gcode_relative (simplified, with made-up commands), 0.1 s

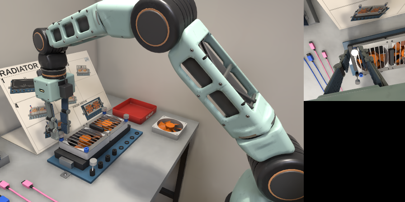R 612 117 105, 0 0 -100, 20 -98 0, 29. Base. Camera 54 441 505, 51 -75 -42, -80 -59 9

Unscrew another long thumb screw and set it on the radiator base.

G4 P0
